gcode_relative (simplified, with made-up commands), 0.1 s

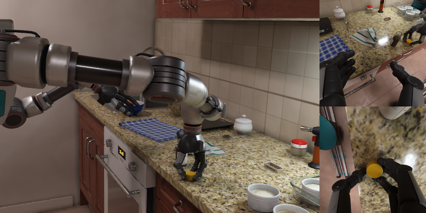R 648 -301 17, 0 0 -100, 98 -19 0, 36, tips 0 -23 144, 23 19 146, 0 31 146, -23 4 146. L 659 61 165, 57 -57 -59, -70 -71 0, 84, tips 0 52 145, 23 -50 146, 0 -50 146, -23 -50 147. Camera -191 -1120 511, 63 74 -22, 77 -64 3

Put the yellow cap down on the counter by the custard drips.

T1 G91 G1 X0.0 Y0.0 Z0.0 A0.0 B0.0 C0.0 S54.5
T1 M100 (thumb) 0.0 -8.1 0.0
T1 M100 (index) 0.0 8.4 0.0
T1 M100 (middle) 0.0 7.4 0.0
T1 M100 (ring) 0.0 9.4 -0.1
T2 G91 G1 X0.0 Y0.0 Z0.0 A0.0 B0.0 C0.0 S85.0
